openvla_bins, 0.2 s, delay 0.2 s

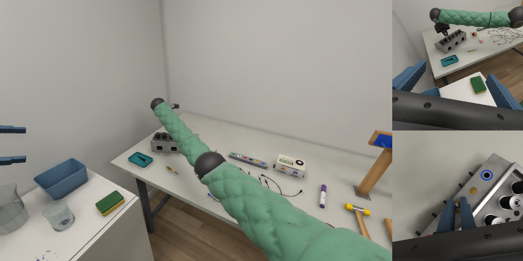R -118 -2 1082, 40 64 66, 73 20 -65, 11. L -532 41 528, 69 3 72, 51 69 -51, 110. Camera 635, 1 -86 -51

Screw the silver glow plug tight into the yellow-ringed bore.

128 128 128 129 129 128 48 128 128 128 128 128 128 255
